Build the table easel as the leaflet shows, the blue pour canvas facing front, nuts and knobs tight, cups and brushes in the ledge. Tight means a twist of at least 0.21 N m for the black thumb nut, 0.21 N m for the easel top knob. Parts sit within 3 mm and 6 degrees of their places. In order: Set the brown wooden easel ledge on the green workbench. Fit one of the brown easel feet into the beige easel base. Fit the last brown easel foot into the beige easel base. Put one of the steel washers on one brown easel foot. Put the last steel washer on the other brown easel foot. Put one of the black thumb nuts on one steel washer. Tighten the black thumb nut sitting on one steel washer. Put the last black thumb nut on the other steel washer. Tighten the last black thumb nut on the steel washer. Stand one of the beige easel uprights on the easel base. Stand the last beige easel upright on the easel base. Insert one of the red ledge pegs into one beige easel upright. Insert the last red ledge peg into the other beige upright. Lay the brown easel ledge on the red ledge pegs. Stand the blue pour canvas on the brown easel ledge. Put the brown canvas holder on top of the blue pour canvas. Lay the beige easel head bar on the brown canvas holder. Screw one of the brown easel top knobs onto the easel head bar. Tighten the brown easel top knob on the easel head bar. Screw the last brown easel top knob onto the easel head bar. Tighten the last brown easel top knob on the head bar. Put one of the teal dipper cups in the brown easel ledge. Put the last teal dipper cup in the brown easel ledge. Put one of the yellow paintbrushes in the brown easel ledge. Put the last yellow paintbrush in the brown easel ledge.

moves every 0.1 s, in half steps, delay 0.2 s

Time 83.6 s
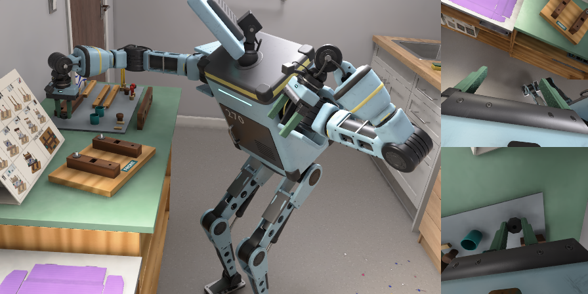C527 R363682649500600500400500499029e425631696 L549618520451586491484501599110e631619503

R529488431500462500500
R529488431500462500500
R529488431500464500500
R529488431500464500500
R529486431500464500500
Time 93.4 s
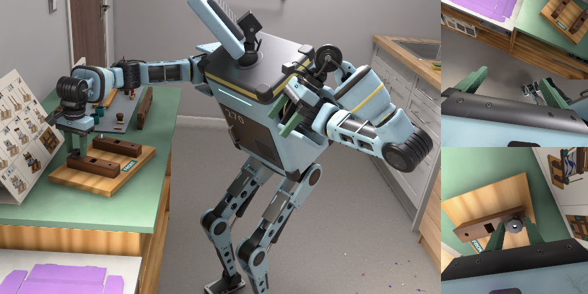C527 R402674562500600500404500527042e427629635 L549618520451586491484501599110e631619503

R500500500500394498500
R500500500500394498500
R500500500500394500500
R500500500500394500500
R500500500500394500500
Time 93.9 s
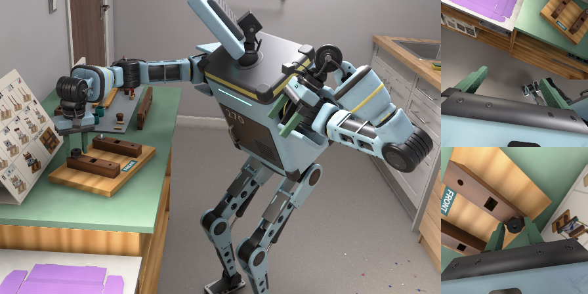C527 R402674562500600500424500435042e427628635 L549618520451586491484501599110e631619503

R500500500500394500500
R500500500502396500500
R500500500502394500500
R500500498500398500500
R500500500500416500500
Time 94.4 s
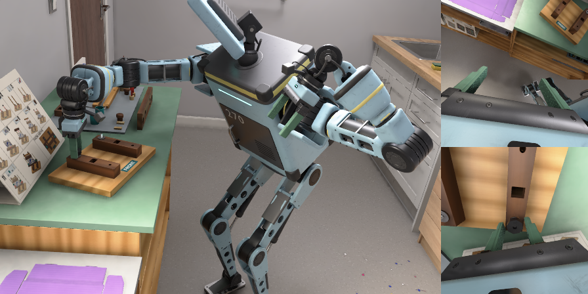C527 R402674562500600500512500401042e427627635 L549618520451586491484501599110e631619503

R500500500500440500500
R500500500500466500500
hold
hold
R500500500500502500492
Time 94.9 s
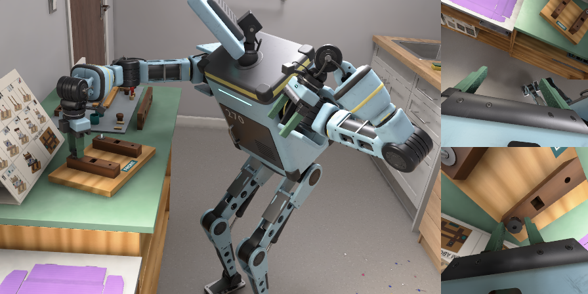C527 R402674562500600499571500429042e427627635 L549618520451586491484501599110e631619503

hold
R500500500500500500492
hold
R500500500500500500492
hold
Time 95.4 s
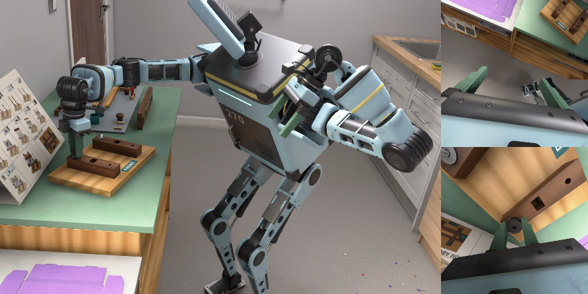C527 R402674562500600499571500430030e427627635 L549618520451587491484501599110e631619503

R500500500500504500492
R500500500500522500500
R500500500500544500500
R500500500500572500500
R500500500500594500500
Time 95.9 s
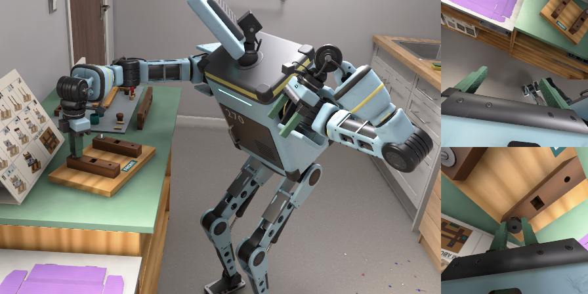C527 R402674562500600499566500425029e427627635 L549618520451586491484501599110e631619503

R500500500500604500500
R500500500500606500500
R500500500500606500500
R500500500498606500500
R500500500498608500500
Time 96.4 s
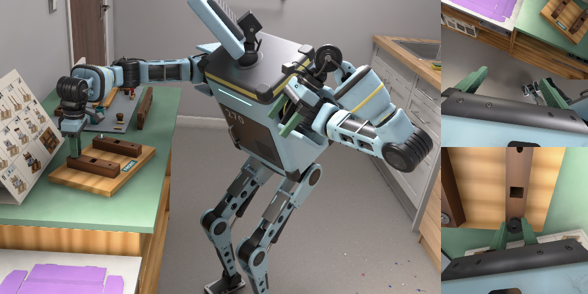C527 R402674562500600500489500401029e427627635 L549618520451587491484501599110e631619503

R500500500500606500500
R500500500500606502500
R500500500498606502500
R500500500498606502500
R500500500500606502500
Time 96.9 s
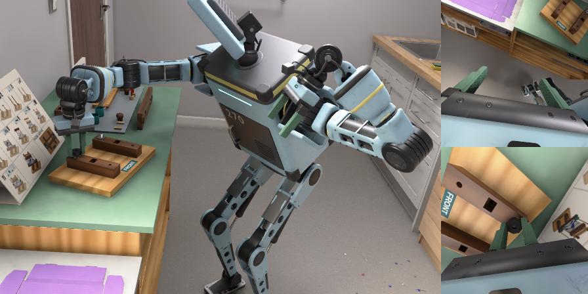C527 R402674562500600501411501454029e427628634 L549618520451587491484501599110e631619503

R500500500500606502500
R502500500500606502500
R502500500500606502500
R502500500500606502500
R502500500500606502500
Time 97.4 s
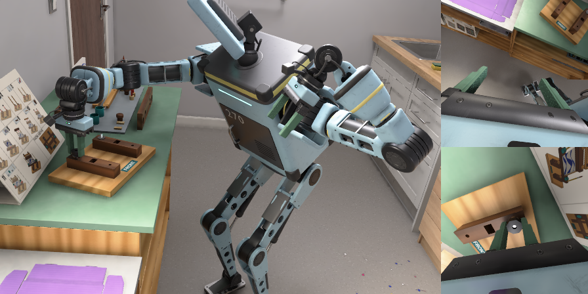C527 R402674562501600501412500548029e427629634 L549618520451587491484501599110e631619503

R502500500500606502500
R502500500500606502500
R502500500500606500500
R502500500500606500500
R502500500500606500500
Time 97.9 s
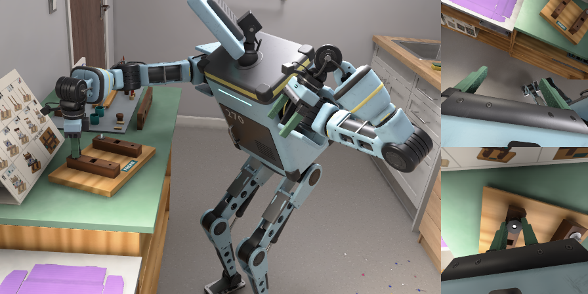C527 R402674562501600500491500600029e427630634 L549618520451587491484501599110e631619503

R502500500500606502500e500500504
R502500500500606502500
R502500500498606500500
R502500500498604500500
R502500500498584500500
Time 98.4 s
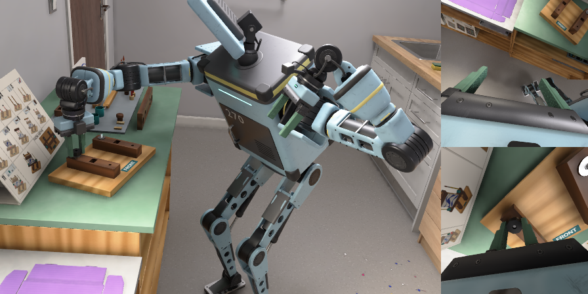C527 R402674562501600500578499563029e427631634 L549618520451586491484501599110e631619503

R502500500500560500500
R502500500500532500500
hold
R502500500500502500500
hold
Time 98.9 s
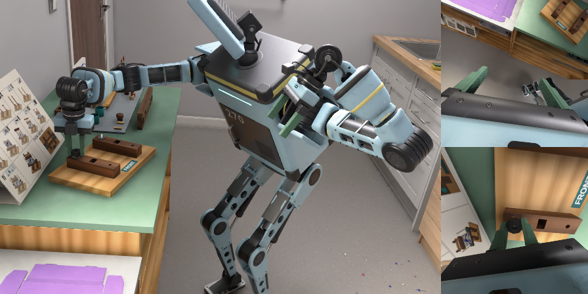C527 R402674562501600500600499501029e427632634 L549618520451587491484501599110e631619503

hold
R502500500500498500513
hold
R500500500
hold
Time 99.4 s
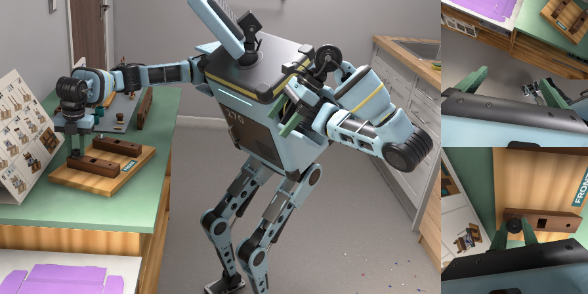C527 R402674562501600500600499500036e428632634 L549618520451587491484501599110e631619503

R498500500500496500500
R500500500500478500500
R500500500500456500500
R500500500500428500500
R500500500500406500500
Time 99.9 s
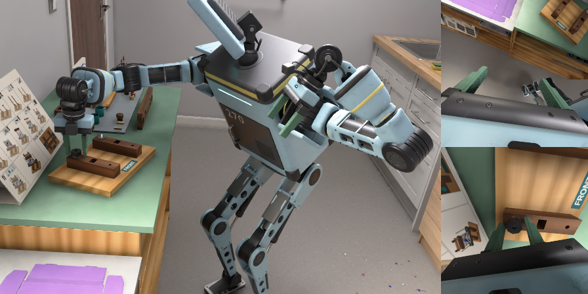C527 R402674562501600500600499507042e427632634 L549618520451587491484501599110e631619503

R500500500500396500500
R500500500500394500500
R500500500500394500500
R500500500500392500500
R500500500500394500500
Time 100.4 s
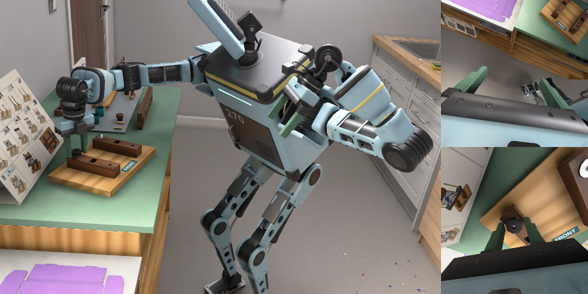C527 R402675562501600500562500578042e427631634 L549618520451586491484501599110e631619503

R500500500500394500500
R500500500500394500500
R498500500502396500500
R498500500502394500500
R500498500500394500500
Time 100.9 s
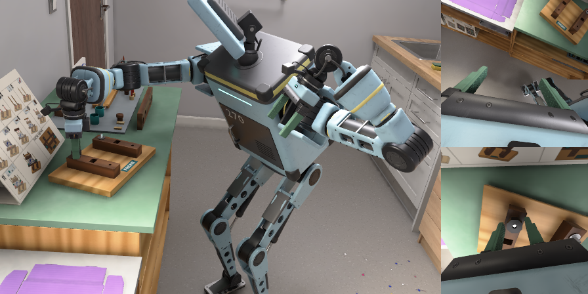C527 R402675562501600500469500595042e427630634 L549618520451587491484501599110e631619503

R502500500500394500500
R500500500500394500500
R500500500500394500500
R500500500500394500500
R500500500500394500500
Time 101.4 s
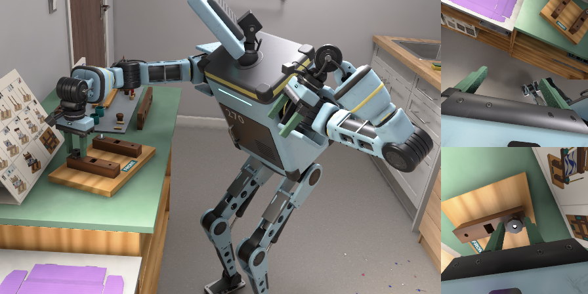C527 R402675562500600501404500527042e427628634 L549618520451586491484501599110e631619503

R500500500502394500500
R500500500502394500500
R500500500500394498500
R500500500500396498500
R500500500500394500500
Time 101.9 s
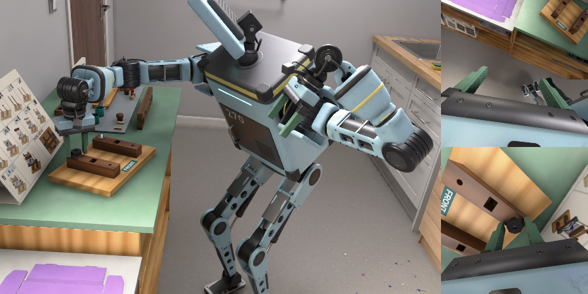C527 R402675562499600501424500435042e427628635 L549618520451586491484501599110e631619503

R500500500500394500500
R500500500502394500500
R500500500502394500500
R500500500500398500500
R500500500500416500500
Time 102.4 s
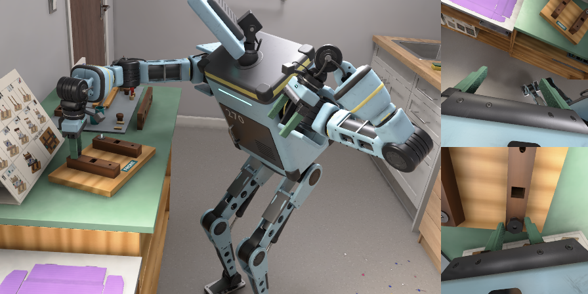C527 R402675562500600500512500401042e427627635 L549618520451586491484501599110e631619503

R500500500500438500500
R500500498500466500500
hold
hold
R500500500500500500492
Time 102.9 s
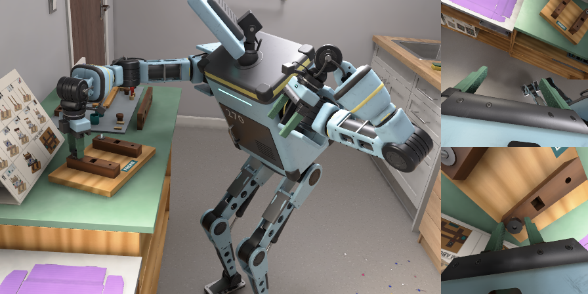C527 R402675562500600499571500429042e427627635 L549618520451586491484501599110e631619503

hold
R500500500500500500492
hold
R500500500500500500492
hold
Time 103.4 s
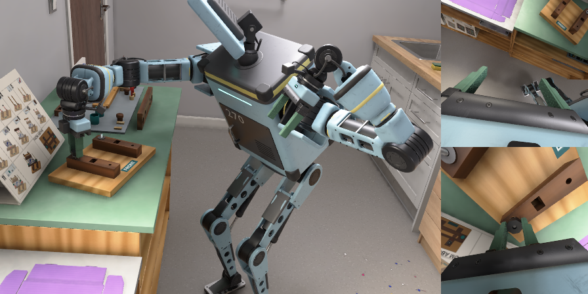C527 R402675562500600499571500430030e427627635 L549618520451586491484501599110e631619503

R500500500500504500492
R500500500500522500500
R500500500500546500500
R500500500500572500500
R500500500500594500500
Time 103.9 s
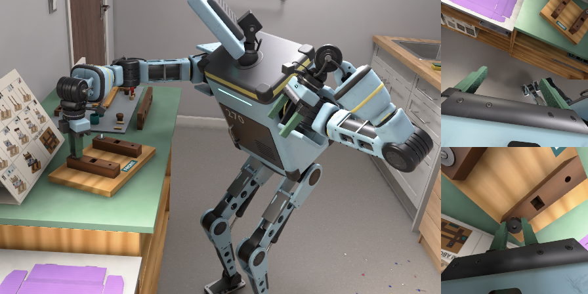C527 R402675562500600500566500425029e427627635 L549618520451586491484501599110e631619503

R500500500500604500500
R500500500500604500500
R500500500498606500500
R500500500498608500500
R500500500498606502500
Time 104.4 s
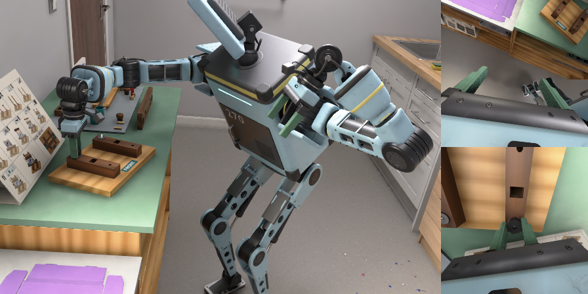C527 R402675562500600500490500401029e427627635 L549618520451587491484501599110e631619503

R500500500498604502500
R500500500498606502500
R500500500498606500500
R500500500498606502500
R500500500498606502500
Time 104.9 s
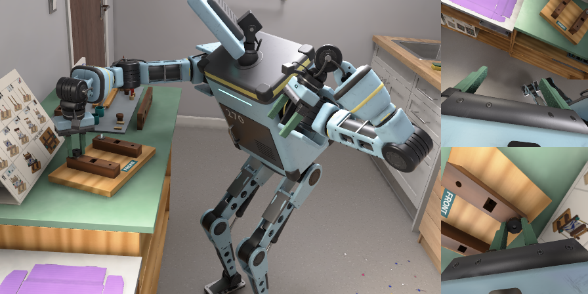C527 R402675562500600501412501453029e427628634 L549618520451587491484501599110e631619503

R500500500500606502500
R500500500500606502500
R500500500500606502500
R500500500500606502500
R502500500500606502500
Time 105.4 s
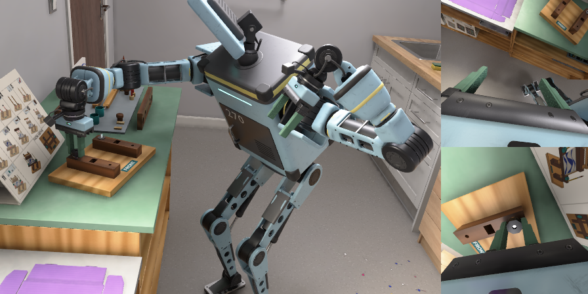C527 R402675562501600501412500548029e427629634 L549618520451587491484501599110e631619503

R502500500500606502500
R500500500500606502500
R500500500500606502500
R500500500500606502500
R502500500498606500500
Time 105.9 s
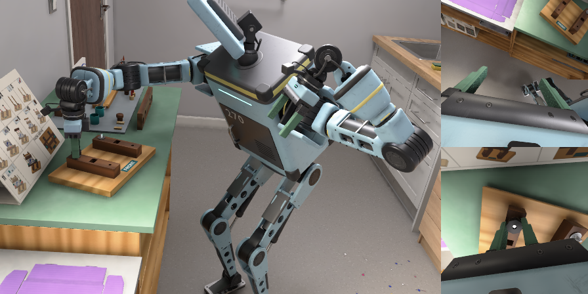C527 R402675562501600500491500600029e427630634 L549618520451587491484501599110e631619503

R502500500498606500500
R500500500500606500500
R500500500500606500500
R500500500500604502500e498496502
R500500500500584502500
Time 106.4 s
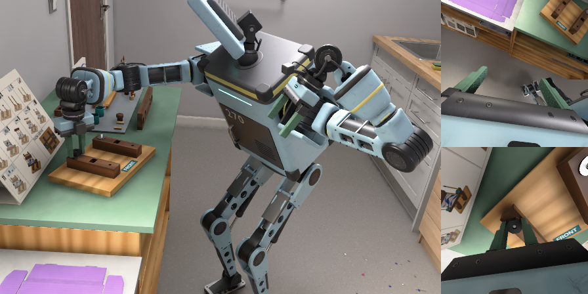C527 R402675562501600500578499563029e427632634 L549618520451587491484501599110e631619503

R500500500500560502500
R500500500500532502500
hold
R500500500500502502500
hold
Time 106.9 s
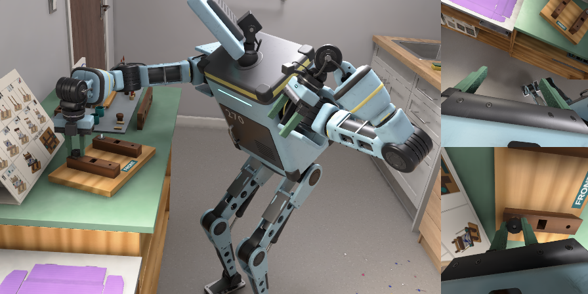C527 R402675562501600500600499501029e427631634 L549618520451587491484501599110e631619503

hold
R500500500500500502513
hold
hold
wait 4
R500500500
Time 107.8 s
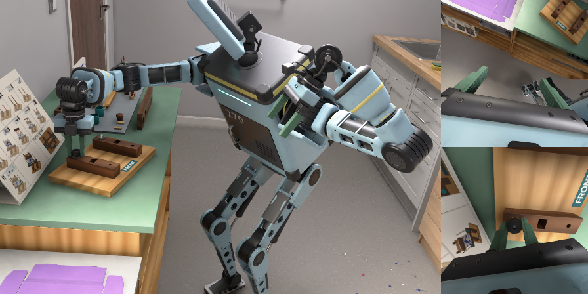C527 R402675562501600500600499501037e427631634 L549618520451587491484501599110e631619503

R500500500500496500500
R500500500500478500500
R500500500500456500500
R500500500500428500500
R500500500500406500500
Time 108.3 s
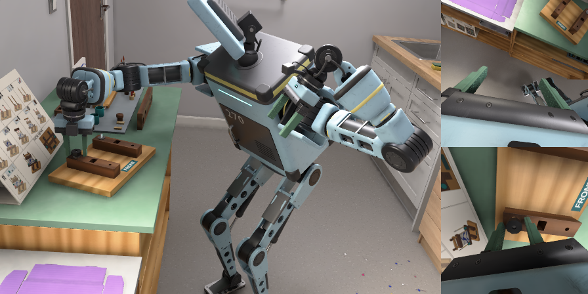C527 R402675562500600500599500512042e427631634 L549618520451587491484501599110e631619503

R500500500500396500500
R500500500500394498500
R500500500502394498500
R500500500502394500500
R500500500500394500500
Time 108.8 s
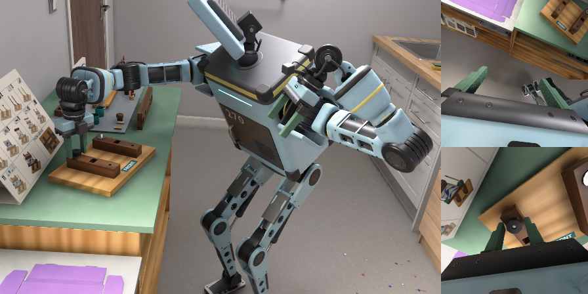C527 R402675562501600500554500584042e427630635 L549618520451586491484501599110e631619503

R500500500500394500500
R500498500500394500500
R500498500500394500500
R500500500500394500500
R500502502500394500500
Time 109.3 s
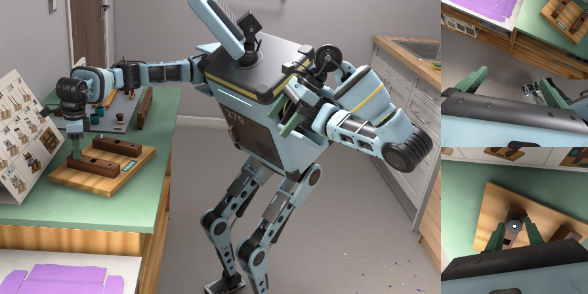C527 R402675562501600500460500592042e427629634 L549618520451587491484501599110e631619503

R500500500500394500500
R498500500500394500500
R500500500500392500500
R500500500502394500500
R500500500502394500500
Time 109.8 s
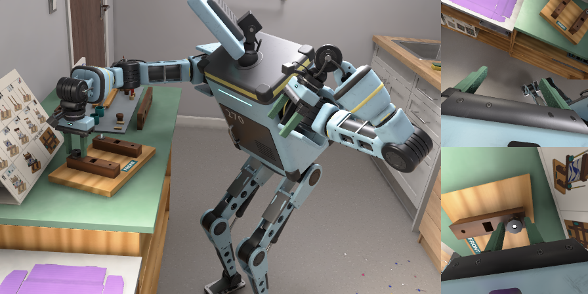C527 R402675562500600500402500517042e427628635 L549618520451586491484501599110e631619503

R500500500500398500500
R500500500500416500500
R500500500500440500500
R500500498500468500500
R500500500500488500500
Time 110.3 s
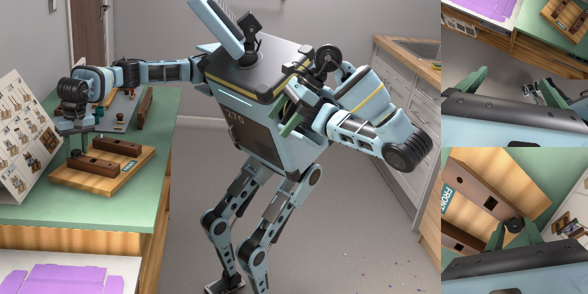C527 R402675562499600500423500436042e427628635 L549618520451587491484501599110e631619503

hold
R500500500500500500492
hold
R500500500500500500492
hold
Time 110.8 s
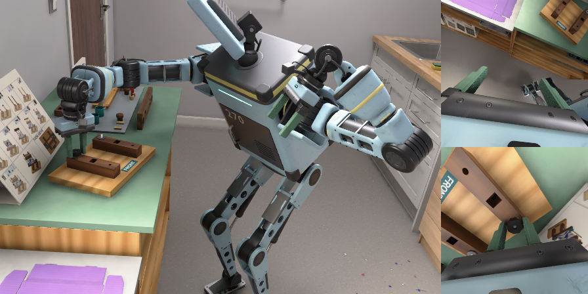C527 R402675562499600500430500429034e427628635 L549618520451586491484501599110e631619503

R500500500500500500492
hold
R500500500500504500492
R500500500500522500500
R500500500500546500500
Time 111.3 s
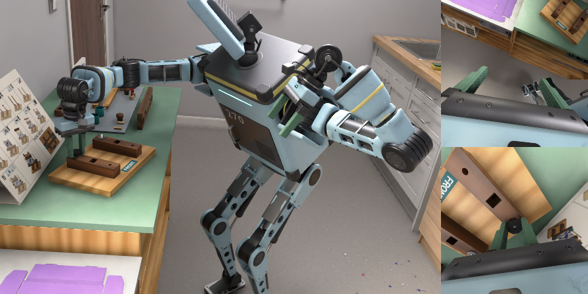C527 R402675562499600500430500429029e427628635 L549618520451586491484501599110e631619503

R500500500500572500500
R500500500500594500500
R500500500500602500500
R500500500498604500500
R500500500498606500500
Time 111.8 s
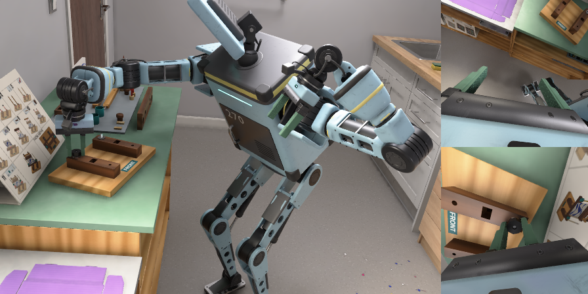C527 R402675562500600501402500481029e427628635 L549618520451587491484501599110e631619503

R502500500498604500500
R502500500498604500500
R502500500500606500500
R502500500500606500500
R502500500500604500500
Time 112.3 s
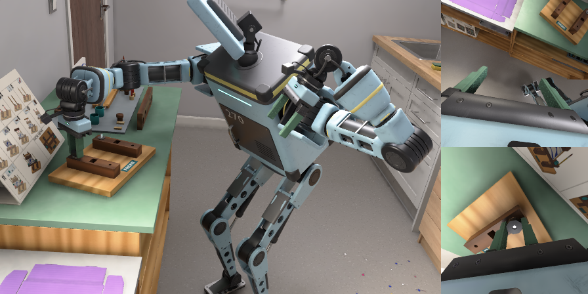C527 R402675562501600501429500570029e427629634 L549618520451587491484501599110e631619503

R502500500498604500500
R502500500498606500500
R502500500500606500500
R502500500500604500500
R502500500500604500500
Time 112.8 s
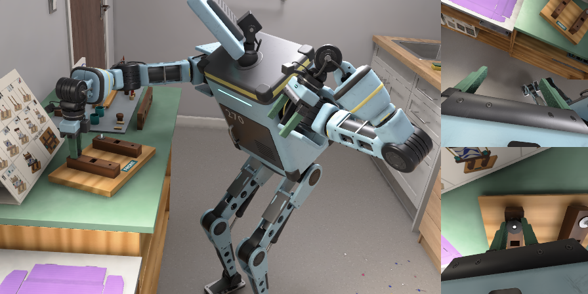C527 R402675562501600500519500598029e427630634 L549618520451587491484501599110e631619503

R502500500498606502500
R502500500498606502500
R502500500500602500500
R500500500500586500500
R500500500500564500500
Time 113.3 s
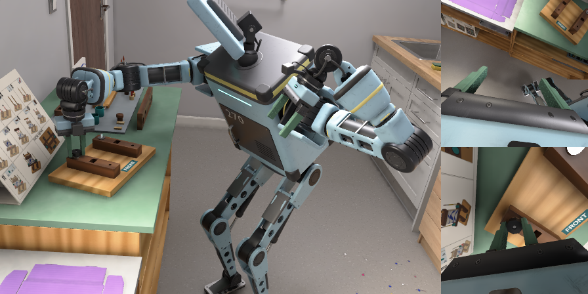C527 R402675562500600500591500542029e427631635 L549618520451587491484501599110e631619503

R500500502500538500500
hold
hold
hold
R502500500500502500511
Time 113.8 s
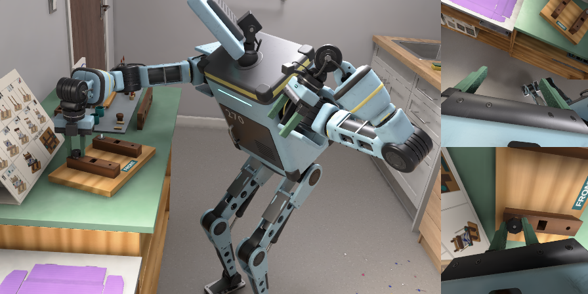C527 R402675562500600500600500505031e427632634 L549618520451587491484501599110e631619503

hold
hold
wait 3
R498494500 L500496500
R498480500e502480500 L500482502e500486498
R500460500498500500500e504464500 L502466502500500502500e498472498
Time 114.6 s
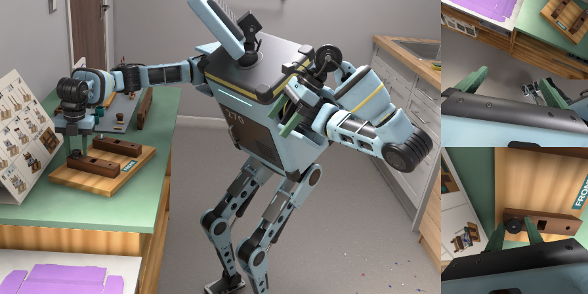C527 R402675562500600500600500504042e427632634 L549618520451587491484501599110e631619503

R500446498498500502500e506452500 L502452502e488466492
R500454500e508458498 L500456500e486468490
R500458500e510458496 L500458500e488468492
R500458500e510454498 L500460500e498464498
R500460500e510456496 L500462500e498464500
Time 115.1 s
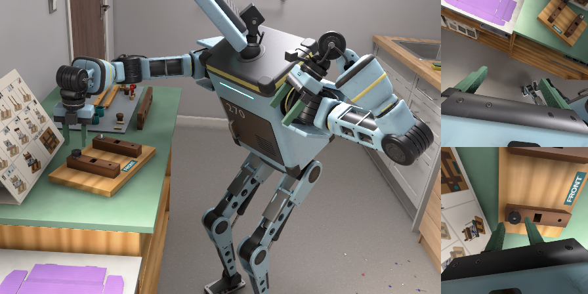C527 R402665562499600499600501504042e428623634 L549609520450586491484501599110e629612501

R500466500e510462496 L500464500e496470498
R500472500e512464496 L500470498e494476496
R500484500e514464496 L498478498e508472506
R500496500500500498500e512478496 L496494498e508482504
R502508500 L498502498500500498500
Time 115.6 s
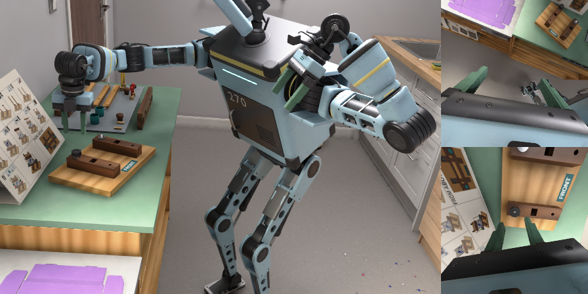C527 R402655562499600499600501504042e431612633 L549599520450586491484501599110e627604501

L500504500
hold
hold
R510494510500494500500
R522492520502486500503
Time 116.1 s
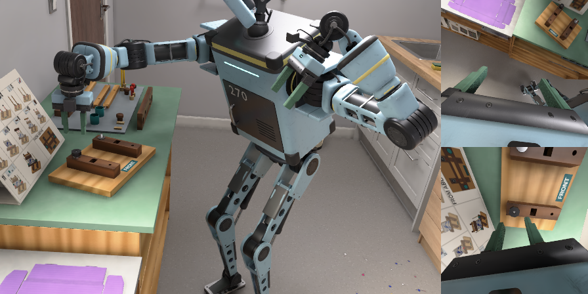C527 R402655561500600499600500504042e433610632 L549598520451587491484501599110e628602501

R539490531502476500500
R553486543502468500500
R559484549502464500500
R561484551502462500500
R559486553502462500500e483496558
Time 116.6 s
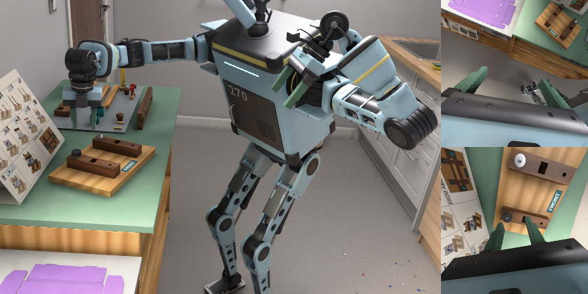C527 R409653568500600500598500520045e429611642 L549598520451587491484501599110e628602501

R553486553502462500500e485480558
R545486557504462500500e489474558
R537486561504462500500e491470562
R527492565504462498500e493478566 Le506498504
R517494570504462498500
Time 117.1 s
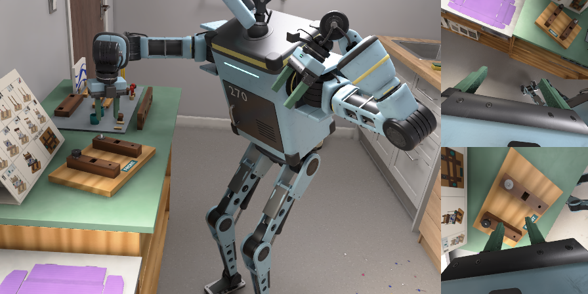C527 R423649583498600501585501552045e424609658 L549598520451587491484501599110e627602501

R508492574504462498500
R500496576504462498500
R494500578504462498500
R490500580502462500500
R488500580502462500500
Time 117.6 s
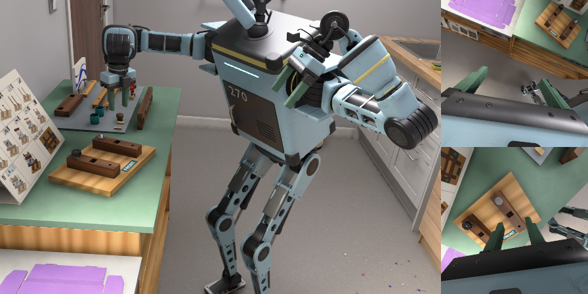C527 R427647602497600503561499579045e423606676 L549598520451587491484501599110e628602501

R488498580504462500500
R488498580504462500500
R488500580504462498500
R490500582504462498500
R490500582504462498500
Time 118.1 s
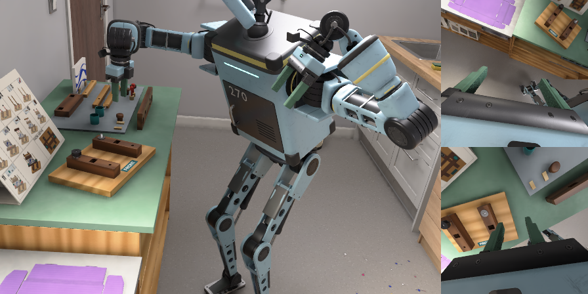C527 R423647623495600504530497595045e428607697 L549598520451587491484501599110e628602501

R490498580504462500500
R488498580504462500500
R488500580504462498500
R488502582504462498500
R490500582506462498500
